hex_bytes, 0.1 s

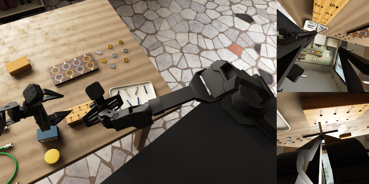R -112 747 361, -48 64 60, -78 1 -63, 4. L -206 707 336, 74 47 48, -54 -1 84, 66. Camera 826, 7 87 49, 100 -8 0

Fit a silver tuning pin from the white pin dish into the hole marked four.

8048217FF7F781681CFFF800800800800800800000
